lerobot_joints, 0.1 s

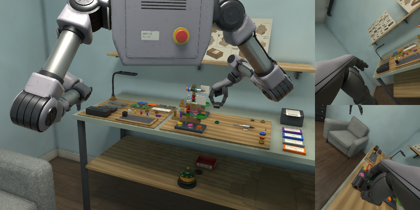R joints 0 43 107 73 -79 -49, 428 -368 968, 0 0 -100, 47 88 0, 19, tips 15 29 124, 22 64 125, 5 63 125, -12 42 56, -28 40 51. L joints -44 20 136 -17 -27 34, 339 310 1030, 50 0 -86, -86 0 -50, 96, tips 15 12 123, 26 -105 124, 5 -106 125, -16 -106 122, -40 -102 103. Torso joints 651. Base. Camera -864 108 1377, 95 -12 -30, -12 -99 2
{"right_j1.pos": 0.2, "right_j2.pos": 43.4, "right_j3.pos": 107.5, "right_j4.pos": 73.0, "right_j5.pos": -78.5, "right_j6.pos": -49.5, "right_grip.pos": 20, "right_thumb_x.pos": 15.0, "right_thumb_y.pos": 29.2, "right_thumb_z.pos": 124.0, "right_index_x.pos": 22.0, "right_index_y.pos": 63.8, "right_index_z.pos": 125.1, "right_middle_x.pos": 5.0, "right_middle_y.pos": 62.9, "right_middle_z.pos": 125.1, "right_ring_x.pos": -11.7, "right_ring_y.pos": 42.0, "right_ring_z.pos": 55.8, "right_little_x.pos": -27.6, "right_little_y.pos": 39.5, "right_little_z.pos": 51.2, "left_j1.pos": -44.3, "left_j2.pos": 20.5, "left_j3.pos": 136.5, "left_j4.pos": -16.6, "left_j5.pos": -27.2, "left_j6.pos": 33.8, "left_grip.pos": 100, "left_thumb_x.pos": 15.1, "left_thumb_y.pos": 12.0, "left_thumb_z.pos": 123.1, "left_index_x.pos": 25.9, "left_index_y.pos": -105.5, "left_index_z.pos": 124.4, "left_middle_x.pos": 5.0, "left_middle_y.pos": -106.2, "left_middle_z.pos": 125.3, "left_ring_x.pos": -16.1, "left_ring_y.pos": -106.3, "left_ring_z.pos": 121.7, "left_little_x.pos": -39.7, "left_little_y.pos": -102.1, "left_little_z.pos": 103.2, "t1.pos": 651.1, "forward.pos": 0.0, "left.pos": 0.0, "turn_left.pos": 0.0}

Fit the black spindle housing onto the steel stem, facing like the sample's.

{"right_j1.pos": 7.8, "right_j2.pos": 33.7, "right_j3.pos": 108.3, "right_j4.pos": 65.7, "right_j5.pos": -88.2, "right_j6.pos": -46.4, "right_grip.pos": 5, "right_thumb_x.pos": 16.7, "right_thumb_y.pos": 43.5, "right_thumb_z.pos": 119.4, "right_index_x.pos": 21.0, "right_index_y.pos": 57.2, "right_index_z.pos": 123.2, "right_middle_x.pos": 5.0, "right_middle_y.pos": 56.0, "right_middle_z.pos": 122.1, "right_ring_x.pos": -11.6, "right_ring_y.pos": 42.1, "right_ring_z.pos": 55.7, "right_little_x.pos": -27.3, "right_little_y.pos": 39.2, "right_little_z.pos": 52.0, "left_j1.pos": -44.3, "left_j2.pos": 20.4, "left_j3.pos": 136.5, "left_j4.pos": -16.4, "left_j5.pos": -27.2, "left_j6.pos": 33.6, "left_grip.pos": 100, "left_thumb_x.pos": 15.0, "left_thumb_y.pos": 12.0, "left_thumb_z.pos": 123.1, "left_index_x.pos": 25.9, "left_index_y.pos": -105.4, "left_index_z.pos": 124.4, "left_middle_x.pos": 5.0, "left_middle_y.pos": -106.2, "left_middle_z.pos": 125.3, "left_ring_x.pos": -16.1, "left_ring_y.pos": -106.3, "left_ring_z.pos": 121.7, "left_little_x.pos": -39.7, "left_little_y.pos": -102.0, "left_little_z.pos": 103.2, "t1.pos": 651.1, "forward.pos": 0.1, "left.pos": 0.0, "turn_left.pos": 0.0}
